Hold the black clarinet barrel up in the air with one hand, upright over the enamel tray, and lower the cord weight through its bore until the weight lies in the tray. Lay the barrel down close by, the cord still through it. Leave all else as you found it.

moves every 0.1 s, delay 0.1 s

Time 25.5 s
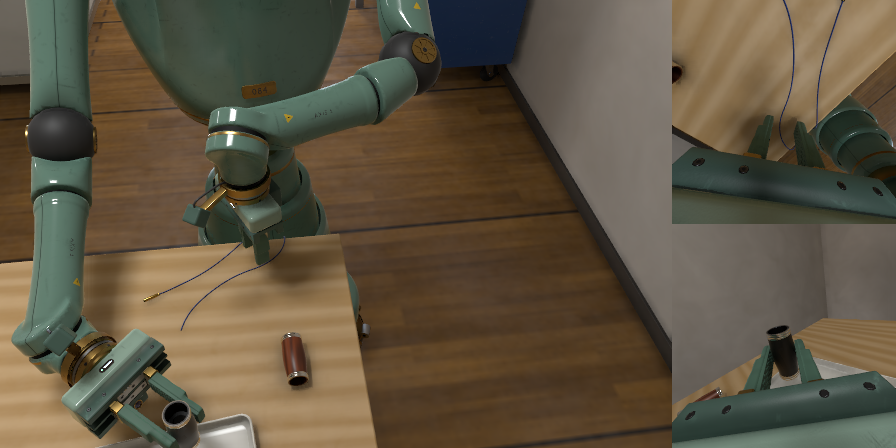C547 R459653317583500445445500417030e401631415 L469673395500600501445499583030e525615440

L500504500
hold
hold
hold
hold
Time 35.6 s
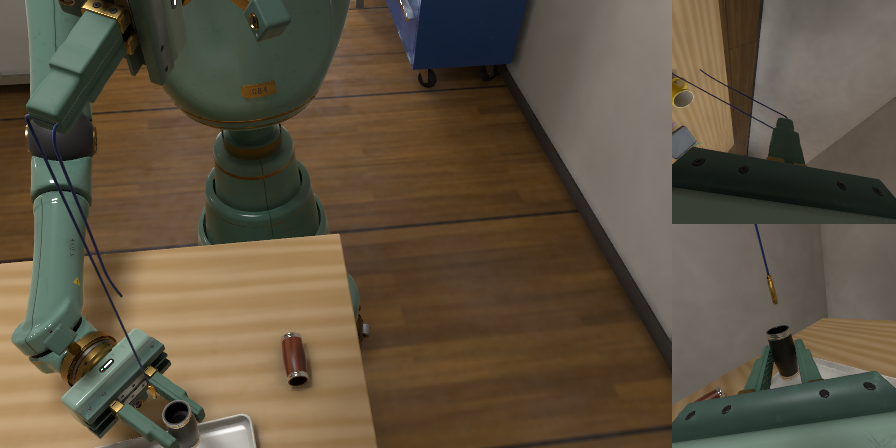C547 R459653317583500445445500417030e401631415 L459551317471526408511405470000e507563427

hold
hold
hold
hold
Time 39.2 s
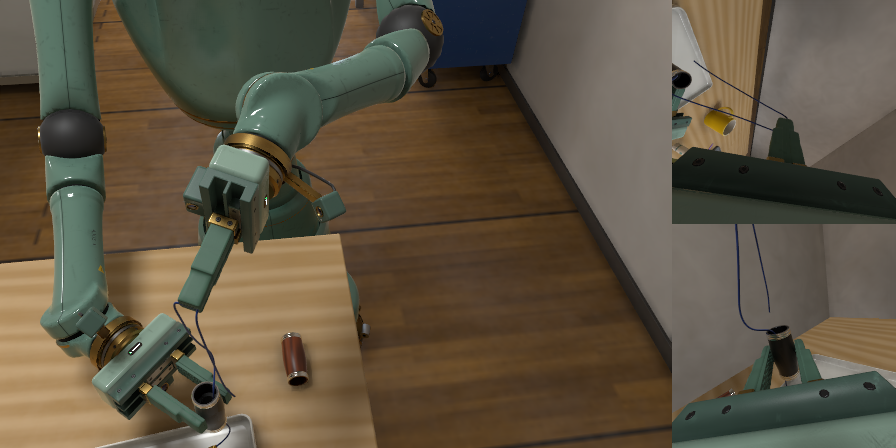C547 R465653322583500445445500417030e402635420 L469603322471526408511405470000e524601432

hold
hold
hold
R500499501
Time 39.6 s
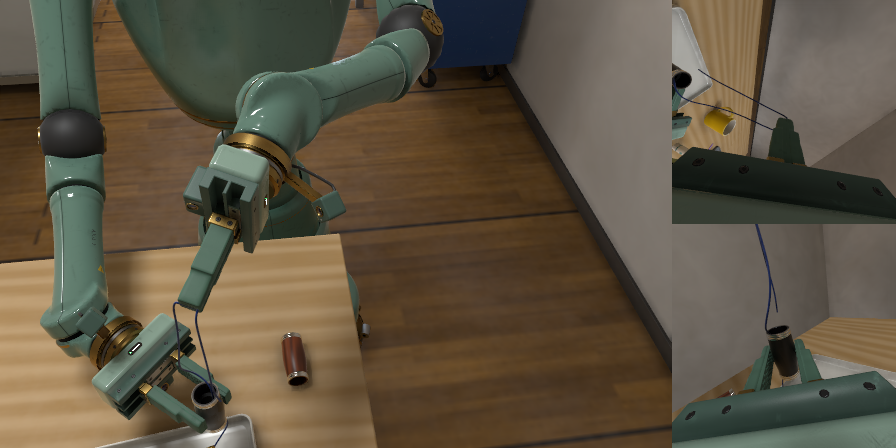C547 R465653322583500445445500417030e402635420 L469603322471526408511405470000e524601432

hold
hold
hold
hold
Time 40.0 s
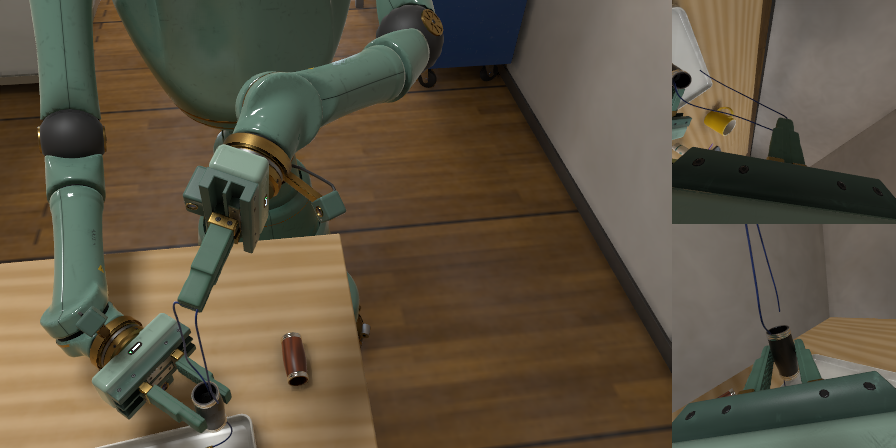C547 R465653322583500445445500417030e402635420 L469603322471526408511405470000e524601432

hold
hold
hold
hold
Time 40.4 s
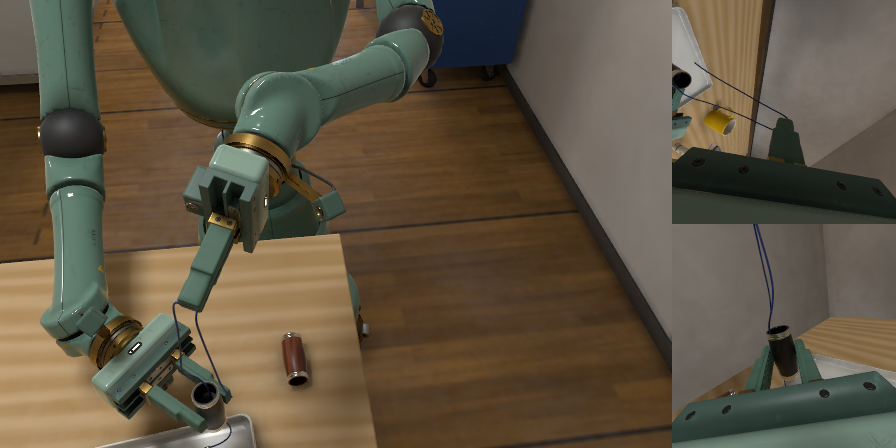C547 R465653322583500445445500417030e402635420 L469603322471526408511405470000e524601432

hold
hold
hold
hold
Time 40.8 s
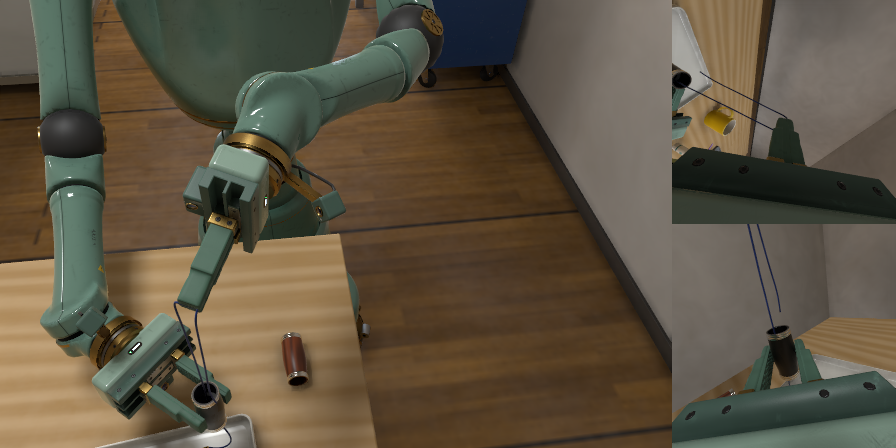C547 R465653322583500445445500417030e402635420 L469603322471526408511405470000e524601432

hold
hold
hold
hold
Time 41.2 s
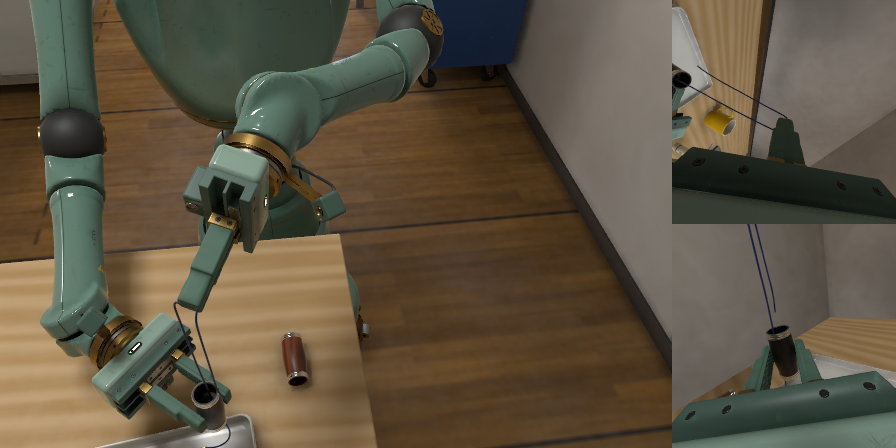C547 R465653322583500445445500417030e402635420 L469603322471526408511405470000e524601432

hold
hold
hold
hold
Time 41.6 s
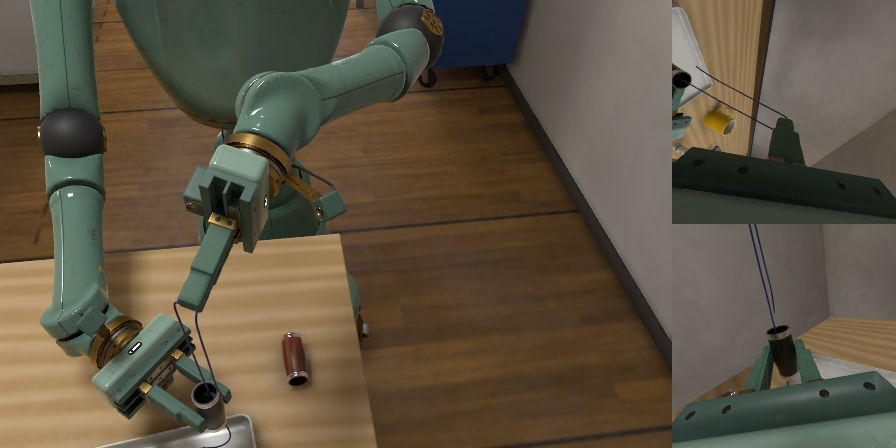C547 R465653322583500445445500417030e402635420 L469603322471526408511405470000e524601432

hold
hold
hold
hold
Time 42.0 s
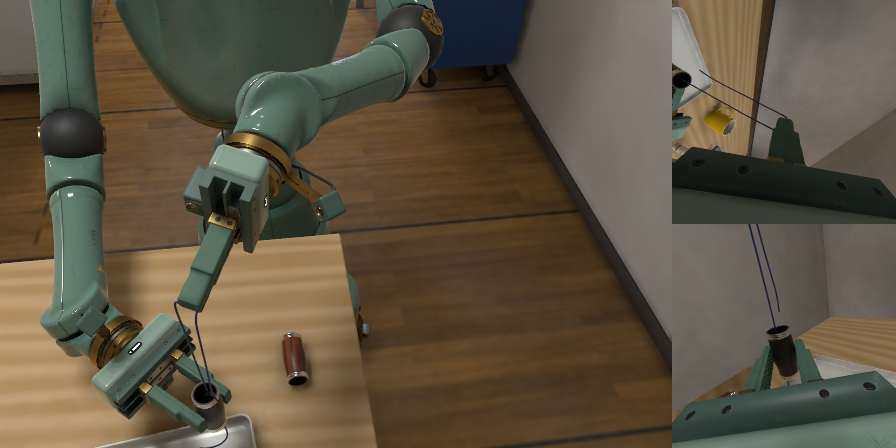C547 R465653322583500445445500417030e402635420 L469603322471526408511405470000e524601432

hold
hold
hold
hold
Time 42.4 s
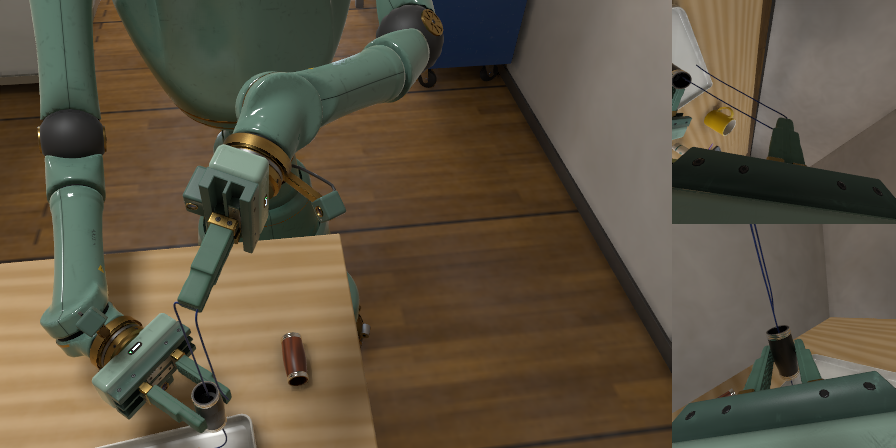C547 R465653322583500445445500417030e402635420 L469603322471526408511405470000e524601432

hold
hold
hold
hold
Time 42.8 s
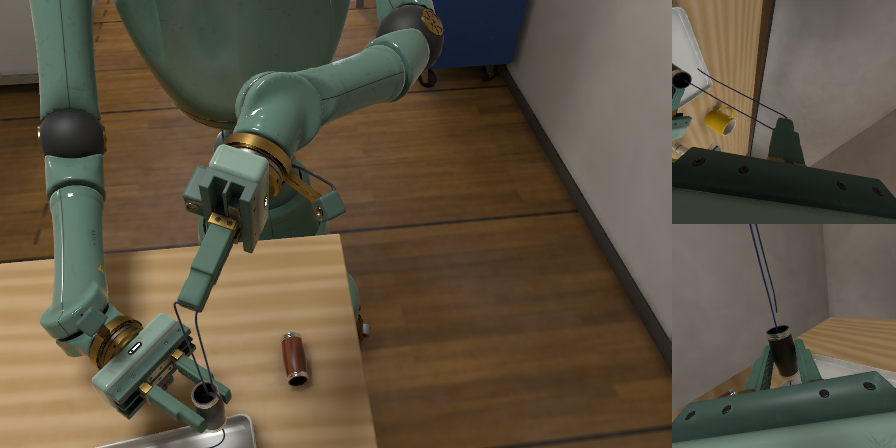C547 R465653322583500445445500417030e402635420 L469603322471526408511405470000e524601432

hold
hold
hold
hold
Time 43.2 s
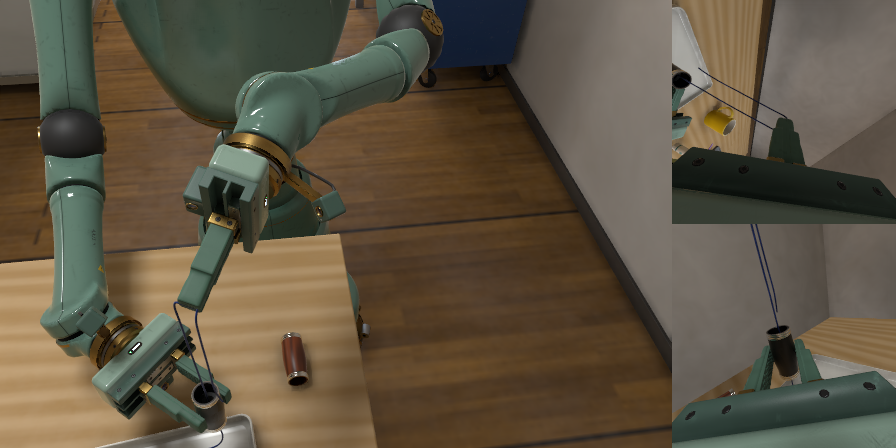C547 R465653322583500445445500417030e402635420 L469603322471526408511405470000e524601432

hold
hold
hold
hold
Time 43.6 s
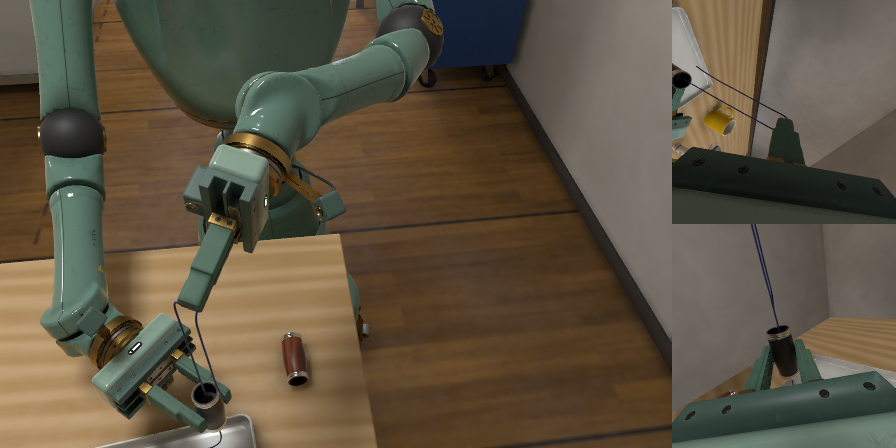C547 R465653322583500445445500417030e402635420 L469603322471526408511405470000e524601432

hold
hold
hold
hold
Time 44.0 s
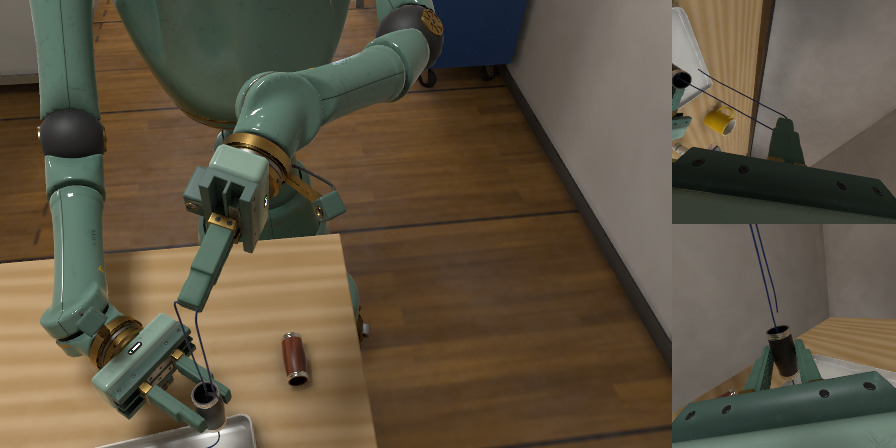C547 R465653322583500445445500417030e402635420 L469603322471526408511405470000e524601432

hold
hold
hold
hold
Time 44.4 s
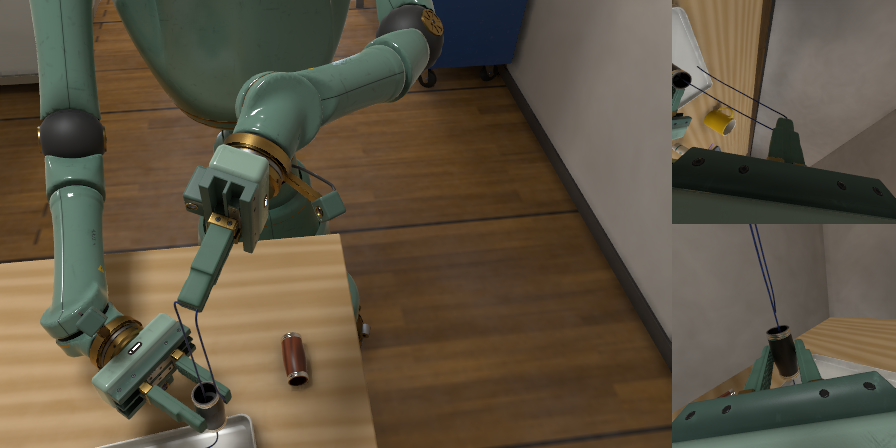C547 R465653322583500445445500417030e402635420 L469603322471526408511405470000e524601432

hold
hold
hold
hold
